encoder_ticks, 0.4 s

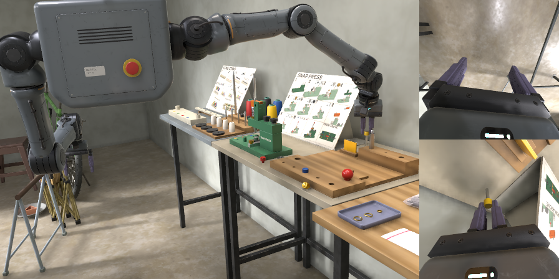R joints 151 79 114 52 25 34 142, 165 -898 874, 28 -16 -95, 50 87 0, 16. L joints 7 0 -4 95 3 -102 2, 469 221 760, 0 0 -100, 0 100 0, 94. Torso joints 417. Base. Camera -1126 -71 1268, 95 -16 -26, -19 -98 -7
3761,2942,3349,2642,2335,2433,3664,16,2122,2048,1999,3129,2077,893,2068,94,417,0,0,2048

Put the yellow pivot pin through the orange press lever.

3745,2871,3290,2675,2397,2553,3636,0,2123,2048,1999,3128,2077,893,2068,94,417,0,0,2048
